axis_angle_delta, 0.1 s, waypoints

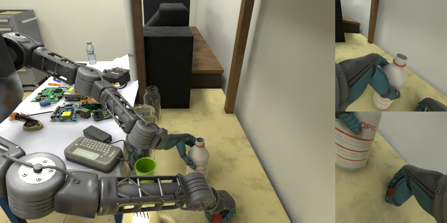R 742 -317 14, -1 0 -100, 94 33 -1, 24, tips 14 24 124, 20 60 124, 4 65 125, -13 57 121. L 713 -170 125, 60 -48 -64, -63 -78 0, 68, tips 15 -6 124, 21 -87 126, 4 -89 125, -12 -86 121. Camera 532 -710 670, 11 84 -53, 99 -13 0

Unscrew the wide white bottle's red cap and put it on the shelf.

right position: -0.2 0.0 0.0; rotation: 0.19 -0.36 0.92 0.4; gripper: 2.5; thumb: 0.0 -0.2 0.0; index: 0.0 0.2 0.0; middle: 0.0 0.2 0.0; ring: 0.0 0.3 0.0
left position: -0.1 0.0 -0.2; rotation: 0.86 0.51 -0.04 0.3; gripper: 6.9; thumb: 0.0 0.1 0.0; index: 0.0 -0.2 0.0; middle: 0.0 -0.3 0.0; ring: 0.0 -0.3 0.0
